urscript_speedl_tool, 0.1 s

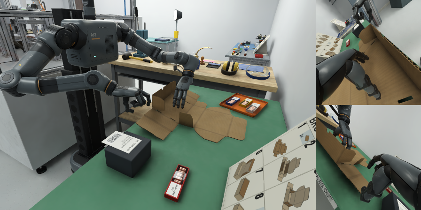R -66 353 671, 43 90 -2, 90 -43 -6, 39, tips 16 8 115, 27 84 117, 6 44 75, -13 40 67. L 133 401 869, 0 100 0, 39 0 92, 96, tips 17 13 122, 29 -106 123, 6 -107 124, -18 -107 121. Base. Camera 1275, 1 44 90, 100 -3 0

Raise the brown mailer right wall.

speedl(in_tool([-0.011, -0.034, 0.136, 0.00, 0.00, 0.00]), a=5) # right
rq_move(153) # right
set_thumb([0.000, 0.000, 0.000]) # right
set_index([0.000, 0.000, 0.000]) # right
set_middle([0.000, 0.000, 0.000]) # right
set_ring([0.000, 0.000, 0.000]) # right
speedl(in_tool([-0.105, 0.167, 0.006, 0.00, 0.00, -0.52]), a=5) # left
rq_move(21) # left
set_thumb([0.000, -0.060, 0.000]) # left
set_index([0.000, 0.060, 0.000]) # left
set_middle([0.000, 0.060, 0.000]) # left
set_ring([0.010, 0.050, 0.000]) # left
set_base([0.000, 0.000, 0.00])
